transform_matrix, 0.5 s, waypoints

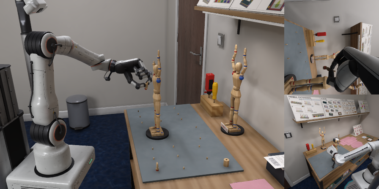R 428 379 252, 68 -47 -56, 71 60 36, 0, tips 25 53 155, 26 78 157, 10 63 92, -14 60 82, -31 58 74. Camera 626 -925 697, -16 92 -35, 99 16 -3
matrix: -0.163 0.714 0.681 0.428 0.646 0.598 -0.474 0.379 -0.746 0.363 -0.559 0.252; gripper: 0.000; thumb: 0.025 0.053 0.155; index: 0.026 0.078 0.157; middle: 0.010 0.063 0.092; ring: -0.014 0.060 0.082; little: -0.031 0.058 0.074

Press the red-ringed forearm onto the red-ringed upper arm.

matrix: 0.000 0.470 0.883 0.441 0.536 0.745 -0.397 0.361 -0.844 0.474 -0.252 0.352; thumb: 0.025 0.056 0.153; index: 0.027 0.074 0.155; middle: 0.009 0.063 0.093
